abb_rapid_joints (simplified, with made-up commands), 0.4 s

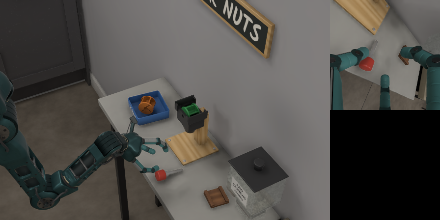R joints 21 5 127 33 -97 67, 518 -113 116, 71 -33 -62, -14 -93 34, 62, tips 0 -40 153, 34 20 153, -34 20 152. Torso joints 712. Base. Camera -126 -974 1343, 45 57 -69, 78 -62 0
MoveAbsJ [21.0,5.2,126.7,33.5,-96.6,66.6], v10, fine, tool0;
g_MoveTo 62.4;
Set_thumb [0.0,-39.9,152.6];
Set_index [34.0,19.6,152.8];
Set_middle [-34.1,19.7,152.3];
Set_torso [711.7];
Set_base [0.0,0.0,0.0];

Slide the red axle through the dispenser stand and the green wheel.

MoveAbsJ [31.3,0.4,121.8,43.3,-98.6,41.5], v150, fine, tool0;
g_MoveTo 62.1;
Set_thumb [0.0,-39.7,152.6];
Set_index [34.2,20.0,152.8];
Set_middle [-34.9,20.0,152.4];
Set_base [0.1,0.0,0.0];
